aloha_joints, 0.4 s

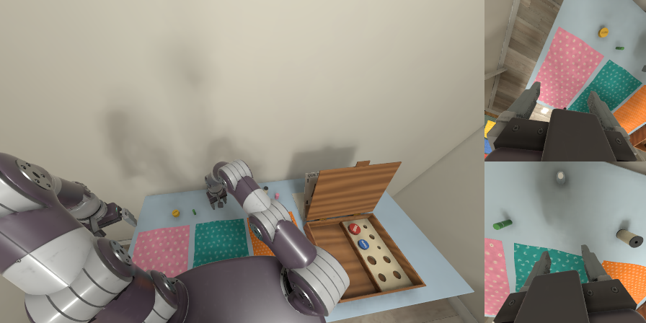R joints -30 82 -17 80 0 36 7, 490 58 104, -1 -1 -100, 40 -92 1, 61. L joints 41 15 10 119 0 35 -22, 308 406 333, 1 0 -100, 34 -94 0, 94. Torso joints 851. Base. Camera 22 -8 927, 68 -9 -72, -14 -99 0
[0.722, 0.259, 0.175, 2.083, 0.003, 0.617, -0.378, 1.00, -0.523, 1.436, -0.301, 1.403, -0.007, 0.622, 0.119, 0.65, 0.851, 0.000, 0.000, 0.000]

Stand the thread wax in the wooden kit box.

[0.722, 0.258, 0.175, 2.084, 0.003, 0.617, -0.379, 1.00, -0.543, 1.544, -0.326, 1.185, -0.003, 0.745, 0.103, 0.65, 0.851, 0.000, 0.000, 0.000]
